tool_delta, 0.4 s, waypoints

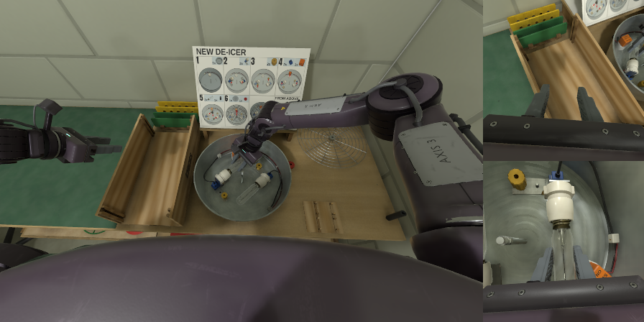R -17 643 364, -39 91 -13, -68 -19 71, 31. L -389 437 316, 34 77 55, 85 0 -53, 43. Base. Camera 686, 0 86 51, 100 0 0

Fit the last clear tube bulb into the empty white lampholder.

R503502501524500510512 L500499500 B500500500
